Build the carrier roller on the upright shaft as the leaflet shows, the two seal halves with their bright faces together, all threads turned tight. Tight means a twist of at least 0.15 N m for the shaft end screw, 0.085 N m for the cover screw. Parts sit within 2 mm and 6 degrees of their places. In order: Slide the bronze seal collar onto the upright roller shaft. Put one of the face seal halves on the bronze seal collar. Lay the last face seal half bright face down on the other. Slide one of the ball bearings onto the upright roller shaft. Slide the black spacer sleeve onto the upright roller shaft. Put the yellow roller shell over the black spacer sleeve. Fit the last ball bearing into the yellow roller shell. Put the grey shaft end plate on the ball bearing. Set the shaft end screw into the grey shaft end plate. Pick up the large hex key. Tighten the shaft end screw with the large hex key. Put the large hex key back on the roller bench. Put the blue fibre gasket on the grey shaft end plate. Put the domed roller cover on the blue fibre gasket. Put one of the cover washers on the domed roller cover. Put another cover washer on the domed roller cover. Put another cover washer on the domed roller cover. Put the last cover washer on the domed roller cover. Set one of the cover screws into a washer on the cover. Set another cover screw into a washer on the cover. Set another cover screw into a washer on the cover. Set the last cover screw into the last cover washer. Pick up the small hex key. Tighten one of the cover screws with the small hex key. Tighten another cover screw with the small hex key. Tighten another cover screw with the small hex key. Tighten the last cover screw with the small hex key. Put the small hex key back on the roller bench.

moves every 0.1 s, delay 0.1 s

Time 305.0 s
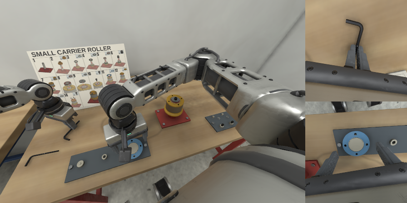C543 R484589292500600500411500455092e543533334 L411600316500600500403500524017e391525249

R500520500 L500491500
R500515500 L500484499500502500500
R500509500 L499486493500514500500
R500503500500500500497 L498492487499527500500e494492489
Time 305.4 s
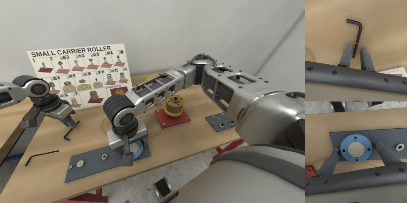C543 R484596292500600500411500455092e543536333 L411595314500600500405500532022e390523248

L496495482499535500500
R500499500500500500497 L495495478500538500500
L492494474500539500500
R500500500500500500497 L490495471500539500500
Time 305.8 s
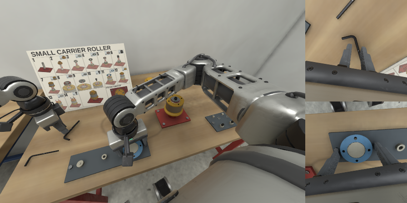C543 R484595292500600500411500455086e543536333 L409592305500600500436500577022e385521239

L487496466500535500500e488496468
R500500500500500500497 L485496463499530500500
L487497469499521500500
R500501500500500500497 L491499478500512500500
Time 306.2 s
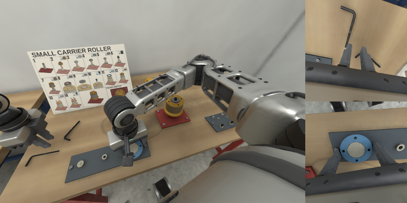C543 R484596292500600500411500455080e543537333 L403591291500600500475500597022e381521225

R500500500 L495500489500505500500
R500500500500500500497
hold
R500500500500500500497
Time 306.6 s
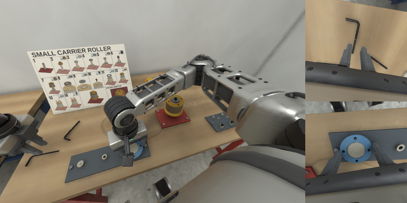C543 R484596292500600500411500455075e543537333 L402591288500600500479500598022e380521221

R500499500
R500492500
R502484501
R510477507
R520472514
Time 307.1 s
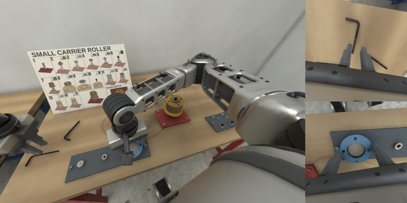C543 R485592292500600500411500455075e546533334 L402591288500600500479500598022e380521221

R530466520
R536461524
R540462527
R543466529
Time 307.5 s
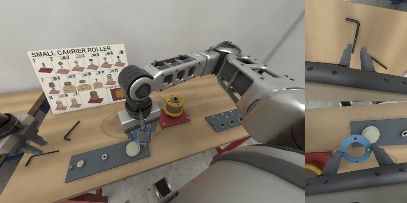C543 R498576301499600500411499455075e566525333 L402591288500600500479500598022e380521221

R546472531
R548479533
R549488533
R546495532
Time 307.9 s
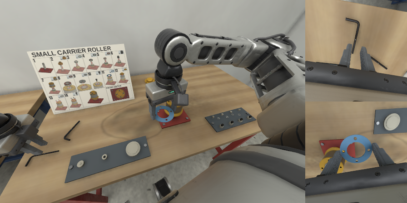C543 R518565315499600500411499455075e592523323 L402591288500600500479500598022e380521221

R537499525
R525501516
R512501508
R504501503
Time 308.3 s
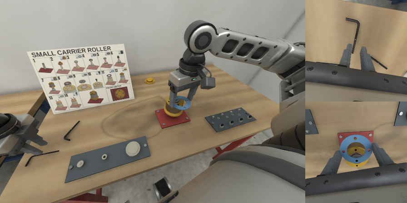C543 R532565324499600499411499455075e603524315 L402591288500600500479500598022e380521221

hold
hold
R495501507e495497504
R492503515
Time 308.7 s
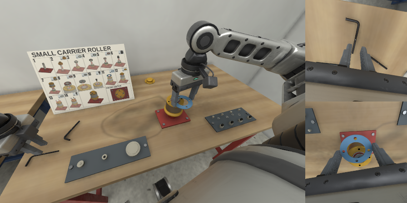C543 R532565326500600500411500455075e602523316 L402591288500600500479500598022e380521221

R490504521
R490506520
R493509514
R496512506500500500500
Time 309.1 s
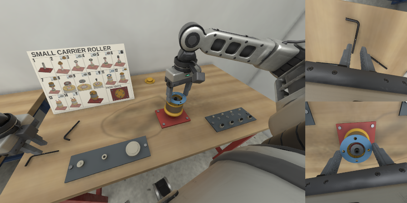C544 R528568333500600499411500455075e598524319 L402591288500600500479500598022e380521221

R499509501
R500503500
hold
hold
R500500500
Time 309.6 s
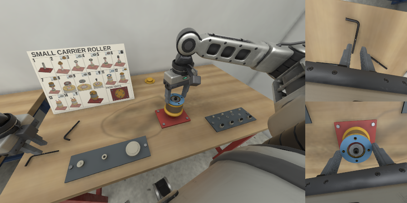C543 R528570334500600499411500455075e598525319 L402591288500600500479500598022e380521221

R500501500
R500502500
R500502500
hold
R500501500
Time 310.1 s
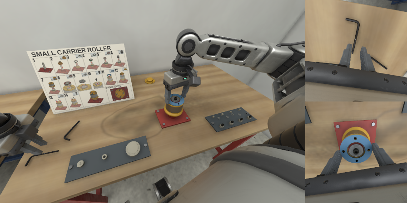C543 R528571334500600499411500455075e598525319 L402591288500600500479500598022e380521221

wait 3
R500501500
hold
hold
R500500500500500500513
hold
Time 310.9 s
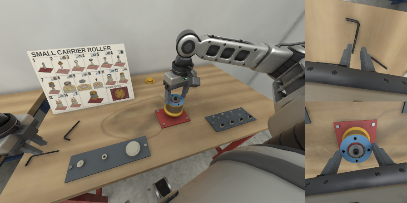C543 R528571334500600499411500455080e598525319 L402591288500600500479500598022e380521221

hold
hold
hold
R500495500
R499490503500500500497
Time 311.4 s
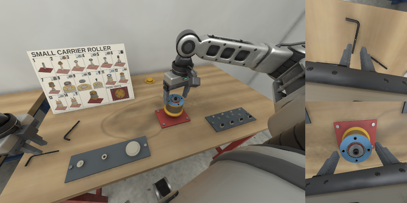C543 R528570334500600499411500455088e598525319 L402591288500600500479500598022e380521221

R495495515502501501500
R489505529505502502497
R484512542507503503500
R481514551509503504496e484503512
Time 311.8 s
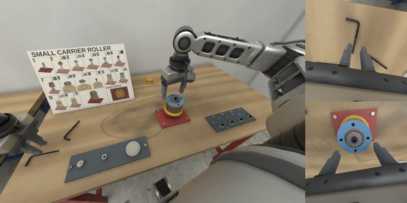C543 R523571345497600505410500457082e594525322 L402591288500600500479500598022e380521221

R480514555510503505500e482502511
R480513555510503505497
R480514555510503504500
R480514556510504504497
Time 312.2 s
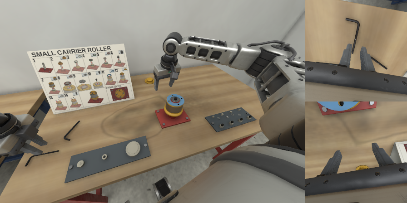C543 R515577368491598519408499461075e585527327 L402591288500600500479500598022e380521221

R479514556511504504500
R479514555511503504497
R480513555511503503500e468505510
R480513555510504503497
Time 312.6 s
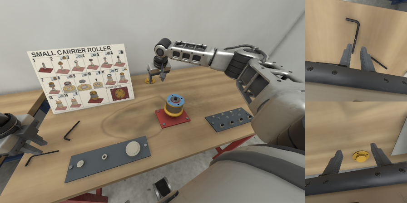C543 R506583392488594533406500466069e571531332 L402591288500600500479500598022e380521221

R480511554510503504500
R482512549510503503496
R487509538508503502500
R491505526506502502500
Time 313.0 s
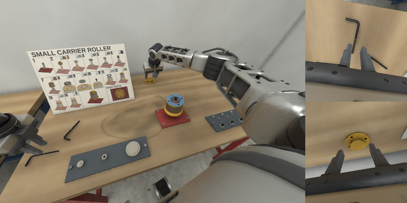C544 R498588412486588545404500471062e555534334 L402591288500600500479500598022e380521221

R495501514
hold
hold
hold
R500510501
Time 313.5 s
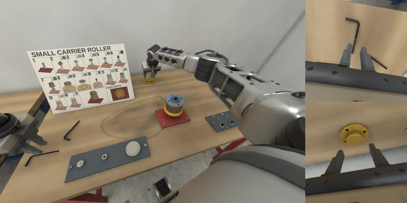C543 R497588415486587548404500472062e551535334 L402591288500600500479500598022e380521221

R499518502
R498520501
R499515501
R500509500
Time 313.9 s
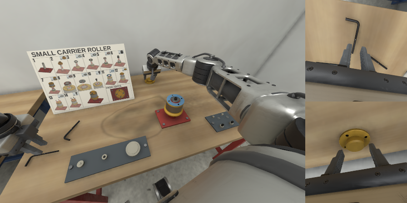C543 R497595416486587548404500471062e549539333 L402591288500600500479500598022e380521221

R500503500
hold
R500500500500500500460
R500500500500500500460
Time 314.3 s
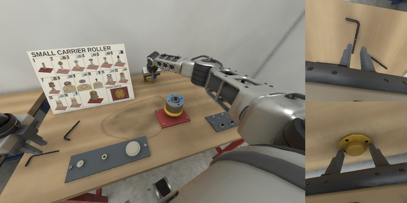C543 R497597416486587548404500472054e549539333 L402591288500600500479500598022e380521221

R500500500500500500460
R500500500500500500490
R500500500500500500490
R500500500500500500490
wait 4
R500493500
R501486498500501500500
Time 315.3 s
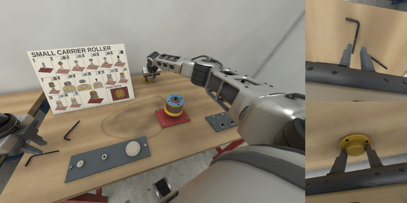C544 R497596416486587548404500471046e549539333 L402591288500600500479500598022e380521221

R504482487501509500500
R508482472500520500500e525486501
R512481459500529500500
R515477452500534500500
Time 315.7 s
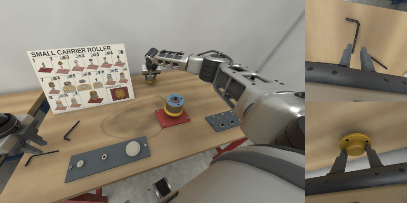C544 R500588405498587550400500497046e558533334 L402591288500600500479500598022e380521221

R516476448500537500500
R516476447500538500500
R515476446500538500500
R515475446499538500500e497489501
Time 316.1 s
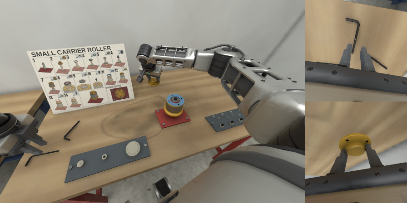C544 R507578383524586544413499549046e562530334 L402591288500600500479500598022e380521221

R514475445499538500500e495482502
R513476444499538499500e495475501 Le500499499
R513476443499538499500e497469499
R513477443499538500500e499465497
